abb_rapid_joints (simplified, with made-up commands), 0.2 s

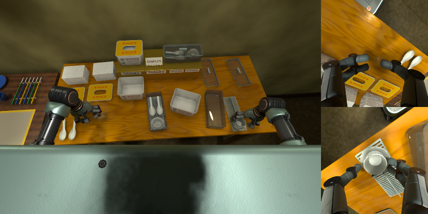R joints -6 38 81 38 -75 -71, 374 -486 55, 2 -1 -100, 43 90 0, 61, tips 0 -40 146, 12 38 146, -12 39 147. L joints -11 31 111 30 -97 -46, 364 360 148, 0 1 -100, -55 84 0, 23, tips 0 21 130, 12 -19 131, -12 -19 131. Torso joints 945. Base. Head 0 65. Camera 113 0 834, 42 0 -91, 0 -100 0
T_ROB_R: MoveAbsJ [-6.5,37.6,80.5,38.3,-74.8,-70.5], v10, fine, tool0;
T_ROB_R: g_MoveTo 61.3;
T_ROB_R: Set_thumb [0.0,-39.8,145.6];
T_ROB_R: Set_index [11.5,38.4,146.3];
T_ROB_R: Set_middle [-11.5,38.9,146.7];
T_ROB_L: MoveAbsJ [-10.7,30.9,110.7,30.2,-97.1,-46.3], v10, fine, tool0;
T_ROB_L: g_MoveTo 22.7;
T_ROB_L: Set_thumb [0.0,20.8,130.1];
T_ROB_L: Set_index [11.5,-19.0,131.0];
T_ROB_L: Set_middle [-11.5,-19.1,131.0];
Set_torso [945.0];
Set_base [0.0,0.0,0.0];
Set_head [0.0,65.3];

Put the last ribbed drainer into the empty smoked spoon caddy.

T_ROB_R: MoveAbsJ [-7.5,40.7,84.6,41.4,-77.3,-69.3], v150, fine, tool0;
T_ROB_R: g_MoveTo 38.2;
T_ROB_R: Set_thumb [0.0,-28.2,145.6];
T_ROB_R: Set_index [11.5,26.7,146.3];
T_ROB_R: Set_middle [-11.5,27.2,146.7];
T_ROB_L: g_MoveTo 22.5;
T_ROB_L: Set_thumb [0.0,21.6,130.1];
T_ROB_L: Set_index [11.5,-19.1,130.9];
T_ROB_L: Set_middle [-11.5,-19.5,130.9];
Set_base [0.0,0.2,0.0];
